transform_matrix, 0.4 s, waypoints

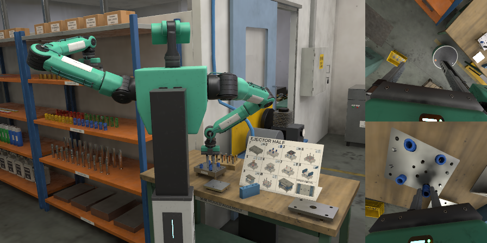R 394 -161 92, -3 1 -100, -3 -100 -1, 21. L 301 504 642, 0 0 -100, 0 -100 0, 110. Base. Camera -1424 -196 773, 97 11 -22, 10 -99 -4
right matrix: 0.999 -0.029 -0.034 0.394 -0.029 -1.000 0.008 -0.161 -0.034 -0.007 -0.999 0.092; gripper: 0.021
left matrix: 1.000 0.000 -0.002 0.301 0.000 -1.000 -0.002 0.504 -0.002 0.002 -1.000 0.642; gripper: 0.110
base: 0.000 0.000 0.000

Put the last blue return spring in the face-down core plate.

right matrix: 0.999 -0.029 -0.033 0.394 -0.028 -1.000 0.009 -0.161 -0.033 -0.008 -0.999 0.083; gripper: 0.000
left matrix: 1.000 0.000 -0.002 0.301 0.000 -1.000 -0.001 0.504 -0.002 0.001 -1.000 0.642
